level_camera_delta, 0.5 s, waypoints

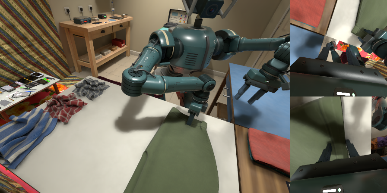R 263 500 463, -4 100 -7, 48 8 87, 46. L 449 340 450, -18 98 4, -96 -19 22, 50. Base. Camera 1275, 4 62 78, 100 -7 0

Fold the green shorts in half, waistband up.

R498503496498499501492 L500500500 B500500500
